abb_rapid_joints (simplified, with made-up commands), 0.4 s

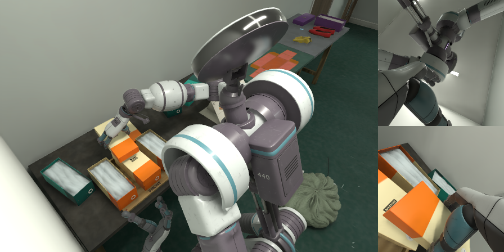R joints 83 25 -70 106 51 -65 -17, 677 118 167, 36 -11 -93, 10 99 -7, 105, tips 25 -2 155, 30 124 153, 5 123 154. L joints -25 14 11 123 4 101 -38, 215 306 305, 56 16 82, 60 61 -52, 119, tips 21 14 152, 30 -130 154, 6 -130 154. Torso joints 458. Base. Camera -184 508 1100, 49 -52 -70, -73 -69 0
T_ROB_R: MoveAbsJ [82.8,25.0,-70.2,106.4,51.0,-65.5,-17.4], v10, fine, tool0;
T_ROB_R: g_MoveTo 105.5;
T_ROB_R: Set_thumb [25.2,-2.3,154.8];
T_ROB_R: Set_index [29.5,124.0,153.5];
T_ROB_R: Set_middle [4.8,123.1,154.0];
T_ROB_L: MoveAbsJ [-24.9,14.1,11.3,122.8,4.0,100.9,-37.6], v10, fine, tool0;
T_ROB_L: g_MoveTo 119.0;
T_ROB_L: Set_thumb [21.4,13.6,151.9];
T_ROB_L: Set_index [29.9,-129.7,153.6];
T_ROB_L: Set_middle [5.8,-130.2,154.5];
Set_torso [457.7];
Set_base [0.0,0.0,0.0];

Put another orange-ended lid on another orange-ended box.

T_ROB_R: MoveAbsJ [82.2,17.1,-74.2,110.2,44.6,-71.6,-10.0], v300, fine, tool0;
T_ROB_R: g_MoveTo 90.5;
T_ROB_R: Set_thumb [25.4,11.8,156.7];
T_ROB_R: Set_index [29.2,116.0,155.2];
T_ROB_R: Set_middle [4.7,116.4,154.3];
T_ROB_L: MoveAbsJ [-24.9,14.1,11.3,122.7,4.0,101.0,-37.6], v10, fine, tool0;
T_ROB_L: Set_thumb [21.3,13.5,151.9];
T_ROB_L: Set_index [29.9,-129.5,153.6];
T_ROB_L: Set_middle [5.8,-130.1,154.5];
Set_base [0.1,0.0,0.0];
